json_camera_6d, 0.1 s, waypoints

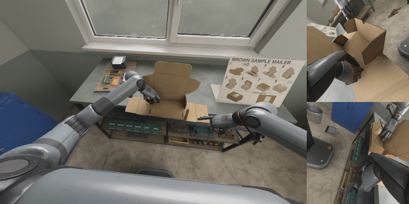R 342 161 554, 21 66 72, -88 -18 43, 0, tips 17 28 123, 23 33 84, 6 34 83, -22 144 97. L -29 -3 716, -8 49 87, -99 -17 0, 21, tips 18 -48 119, 25 -62 122, 6 -108 124, -17 -92 121. Base. Head 5 52. Camera 1444, 0 -62 -79
{"right": {"position": [0.342, 0.161, 0.554], "rotation": [-0.417, 0.729, -0.543, -0.883, -0.183, 0.432], "gripper": 0.000, "thumb": [0.017, 0.028, 0.123], "index": [0.023, 0.033, 0.084], "middle": [0.006, 0.034, 0.083], "ring": [-0.022, 0.144, 0.097]}, "left": {"position": [-0.029, -0.003, 0.716], "rotation": [-0.151, 0.856, -0.495, -0.985, -0.172, 0.003], "gripper": 0.021, "thumb": [0.018, -0.048, 0.119], "index": [0.025, -0.062, 0.122], "middle": [0.006, -0.108, 0.124], "ring": [-0.017, -0.092, 0.121]}, "base": [0.000, 0.000, 0.000], "head": [0.088, 0.907]}

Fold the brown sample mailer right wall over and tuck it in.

{"right": {"position": [0.332, 0.195, 0.565], "rotation": [-0.552, 0.678, -0.485, -0.833, -0.422, 0.358], "gripper": 0.000, "thumb": [0.017, 0.028, 0.123], "index": [0.023, 0.032, 0.084], "middle": [0.006, 0.034, 0.083], "ring": [-0.022, 0.145, 0.097]}, "left": {"position": [-0.033, 0.006, 0.724], "rotation": [-0.156, 0.846, -0.509, -0.978, -0.203, -0.038], "gripper": 0.006, "thumb": [0.020, -0.059, 0.114], "index": [0.024, -0.050, 0.118], "middle": [0.006, -0.102, 0.126], "ring": [-0.017, -0.092, 0.121]}, "base": [0.000, 0.000, 0.000], "head": [0.089, 0.907]}
